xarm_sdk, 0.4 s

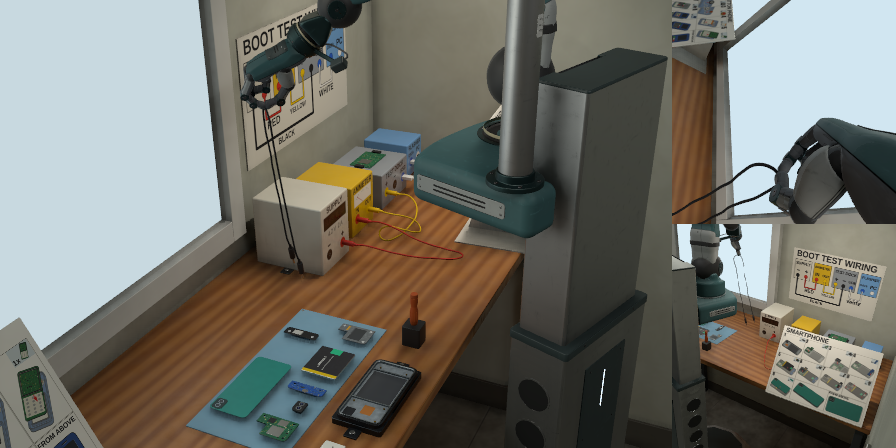R 415 285 1255, 35 -7 -93, 49 86 12, 0, tips 17 39 107, 19 50 108, 7 45 63. Base. Camera -763 1199 1755, 66 -61 -45, -69 -72 -4
arm.set_servo_cartesian([414.8, 285.2, 1254.7, 172.8, 19.6, 148.0])
arm.set_gripper_position(0)
arm.move_thumb(17.2, 38.7, 107.4)
arm.move_index(19.2, 50.4, 108.1)
arm.move_middle(6.7, 44.7, 62.8)
base.move(0.0, 0.0, 0.0)

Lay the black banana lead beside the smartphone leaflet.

arm.set_servo_cartesian([372.1, 292.0, 1259.7, 182.0, 24.8, 165.5])
arm.move_thumb(19.3, 52.7, 98.9)
arm.move_index(22.2, 38.9, 99.6)
arm.move_middle(6.7, 44.7, 62.9)
